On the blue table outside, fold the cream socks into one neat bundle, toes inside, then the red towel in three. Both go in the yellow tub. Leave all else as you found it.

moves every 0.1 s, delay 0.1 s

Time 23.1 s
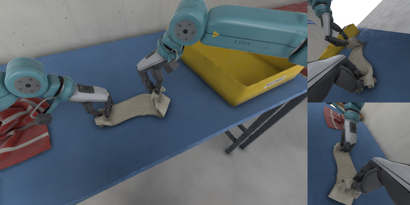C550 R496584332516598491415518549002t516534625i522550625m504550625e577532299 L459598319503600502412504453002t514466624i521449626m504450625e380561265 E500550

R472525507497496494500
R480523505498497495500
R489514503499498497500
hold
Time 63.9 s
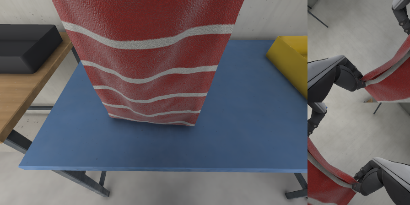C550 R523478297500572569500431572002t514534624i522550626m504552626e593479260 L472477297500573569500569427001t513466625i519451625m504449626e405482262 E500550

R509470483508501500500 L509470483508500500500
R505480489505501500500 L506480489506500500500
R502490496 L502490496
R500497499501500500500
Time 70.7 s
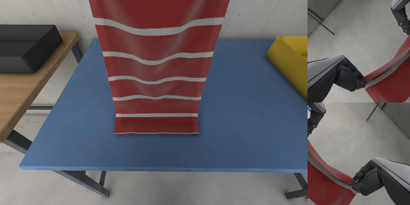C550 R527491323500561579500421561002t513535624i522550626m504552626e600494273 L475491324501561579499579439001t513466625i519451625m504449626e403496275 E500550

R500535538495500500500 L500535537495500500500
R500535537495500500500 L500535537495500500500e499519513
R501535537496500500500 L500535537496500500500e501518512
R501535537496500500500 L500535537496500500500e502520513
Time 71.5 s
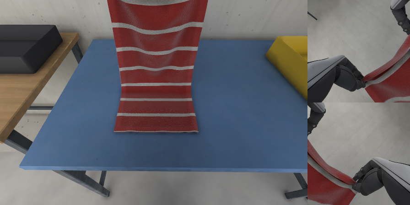C550 R527520353500570571500429570002t513535624i522550626m504552626e598509284 L475520353500571571500571429001t513466625i519451625m504449626e404511286 E500550

R500535536496500500500e492517511 L500535536496501500500e507519511
R500534535496500500500 L500535536496500500500e508520511
R500536537496500501500 L500536537496500500500e511518511
R500536537496500501500 L500536537496500500500e513518511
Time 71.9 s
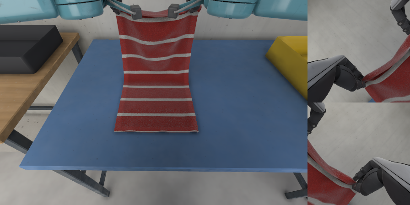C550 R527537371501576566500434576002t513534624i522550626m504552626e594519291 L476537371500576565499565424001t513466625i519451625m504449626e408521292 E500550

R500535536496500500500 L500535535496500500500e515518511
R500535535496499500500 L500535535496500500500e516518510
R500536535496499500500 L500536535496500499500e517518509
R500537530496500500500 L500537530496500499500e518518509
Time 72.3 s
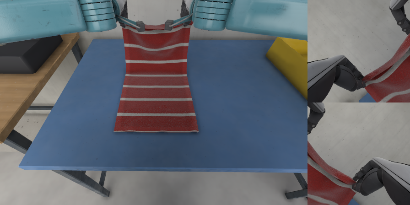C550 R527553386500580560500440580002t513534624i522550626m504552625e587527295 L476553386500580560499560420001t513466625i519451625m504449626e415528296 E500550

R500538510492500500500 L500538510492500500500e510514505
R500537489488500500500 L501537488488500500500e500509501
R500533472487500500500 L500533471487500500500e490506497
R500532464487500500500 L499532464487500500500e487504496
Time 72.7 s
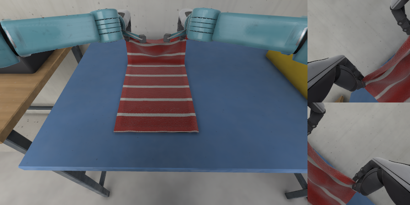C550 R527569387500587549500451587002t513534624i522550625m504552625e585531297 L476569387500587549499549413001t513467625i519451625m504450626e416533297 E500550

R500532462487500500500 L500532463487500500500
R500533463488500500500 L500533463488500500500
R500534464488500500500 L500534464488500500500
R500533466489500500500 L500533466489500500500e493508497
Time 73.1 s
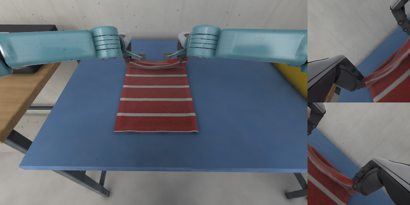C550 R527584370500594533500467594002t513534624i522550625m504552625e591534295 L475584370500594533499533406001t513467625i519452625m504450626e411537295 E500550

R500528472491500500500 L500528472491500500500e495505498
R500521479493500500500 L500520479493500500500
R500512489 L500511488
L500503496498500500500
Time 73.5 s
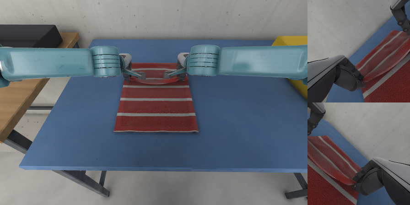C550 R527594359500598522500478598002t513534624i522549625m504551625e593537294 L475594359500598522499522402001t513467625i519452625m504450626e409539294 E500550

R500500499499500500500
hold
hold
hold
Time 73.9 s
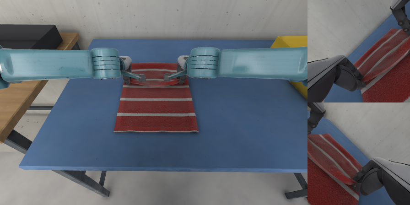C550 R527595359500598521500479598002t513534624i522549625m504551625e593537294 L476594359500598521499521402001t513467625i519452625m504450626e409539294 E500550

Rt502507498i499500499m500503500 Lt503489496i501500499m500498499
Rt502492501i500521503m500515501 Lt503506499i502482502m500485501
Rt502481500i499528500m500526500 Lt502519499i502473501m500476500
Rt502478501 Lt502521499i501473500m500477500
Rt500485500i499515498 Lt501516500i500483499m500487499
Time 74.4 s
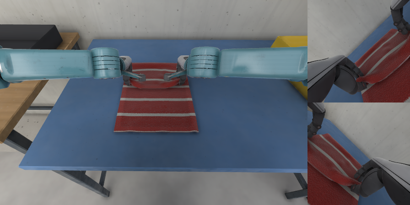C550 R527595359500598521500479598039t515520625i521573626m504573625e593537294 L476594359500598521499521402036t515481625i521429626m504429626e409539294 E500550

Rt500494500m500507500 Lt500506500i500490499m500491500
Lt500501500i500496499m500495500
Rm500502500
hold
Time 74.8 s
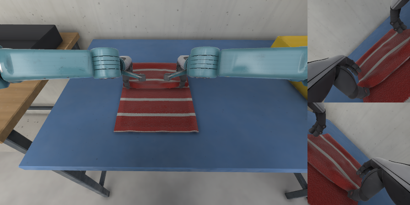C550 R527595359500598521500479598052t515513625i521580625m504580625e593537294 L476594359500598521499521402051t515487624i521420625m504420625e409539294 E500550

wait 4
R500499498 L500499498
R500493488497501500500 L500493488497500500500
R500486476494501500500 L500486475494499500500
R501484462494500500500 L499484462494499500500
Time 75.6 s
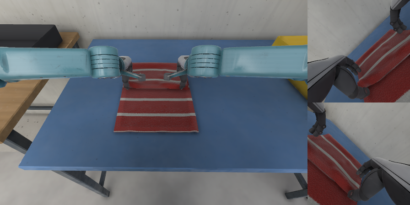C550 R527593355500598518500482598052t515513625i521580625m504580625e593536293 L476593355500598518499518402051t515487624i521420625m504420625e408538294 E500550

R502487453494500500500 L499487454494500500500e488488493
R502490450495500500500 L498490450495500501500e488489493
R503492449496500500500 L498492448496500501500e490491494
R503493448496500500500 L498494447496500500500e493493495
